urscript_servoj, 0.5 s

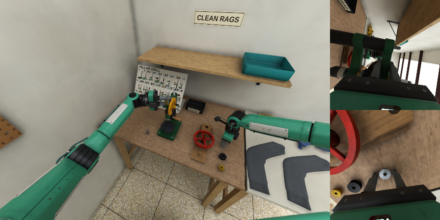R joints 73 61 -102 94 -101 64 -13, 553 -411 13, 0 0 -100, 75 -66 0, 45. L joints 52 8 -43 57 124 -68 7, 699 -88 245, -13 -99 0, 0 0 100, 24. Torso joints 674. Head -5 42. Camera 140 -9 691, 74 -6 -67, -9 -100 0
servoj([1.2723, 1.0647, -1.7741, 1.6407, -1.7657, 1.1213, -0.2192]) # right
rq_move(151) # right
servoj([0.9113, 0.1374, -0.7429, 0.9990, 2.1727, -1.1886, 0.1149]) # left
rq_move(200) # left
set_torso([0.674])
set_head([-0.0851, 0.7345])

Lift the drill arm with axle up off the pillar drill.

servoj([1.2729, 1.0661, -1.7741, 1.6434, -1.7674, 1.1211, -0.2176]) # right
servoj([0.9329, 0.1491, -0.7360, 1.0476, 2.1672, -1.1716, 0.1858]) # left
rq_move(255) # left
